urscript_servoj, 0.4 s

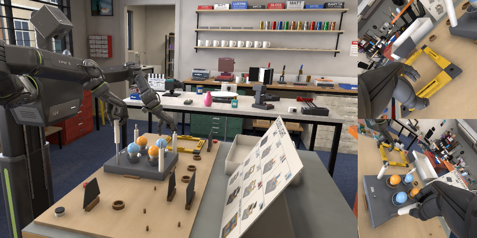R joints 130 51 -116 135 79 -58 57, 423 -116 209, 1 -8 -100, 87 50 -3, 10, tips 13 26 105, 20 48 105, 6 50 106, -8 36 48, -18 34 44. L joints 104 65 -122 122 47 -54 74, 498 254 58, 0 0 -100, -100 2 0, 50, tips 12 -8 104, 20 -70 105, 5 -70 105, -8 -34 56, -18 -32 50. Torso joints 734. Base. Camera 860 -964 476, -23 94 -26, 97 25 3
servoj([2.2651, 0.8955, -2.0330, 2.3519, 1.3777, -1.0155, 0.9862]) # right
rq_move(223) # right
set_thumb([0.013, 0.026, 0.105]) # right
set_index([0.020, 0.048, 0.105]) # right
set_middle([0.006, 0.050, 0.106]) # right
set_ring([-0.008, 0.036, 0.048]) # right
set_little([-0.018, 0.034, 0.044]) # right
servoj([1.8186, 1.1331, -2.1353, 2.1219, 0.8180, -0.9346, 1.2835]) # left
rq_move(98) # left
set_thumb([0.012, -0.008, 0.104]) # left
set_index([0.020, -0.070, 0.105]) # left
set_middle([0.005, -0.070, 0.105]) # left
set_ring([-0.008, -0.034, 0.056]) # left
set_little([-0.018, -0.032, 0.050]) # left
set_torso([0.734])
set_base([0.000, 0.000, 0.0000])

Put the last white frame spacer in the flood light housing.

servoj([2.2139, 0.8895, -2.0579, 2.3680, 1.2878, -0.9971, 1.0355]) # right
rq_move(255) # right
set_thumb([0.014, 0.039, 0.101]) # right
set_index([0.019, 0.045, 0.104]) # right
set_middle([0.005, 0.043, 0.103]) # right
set_ring([-0.009, 0.035, 0.048]) # right
set_thumb([0.013, -0.008, 0.105]) # left
set_ring([-0.008, -0.034, 0.055]) # left
set_base([0.000, 0.000, 0.0001])
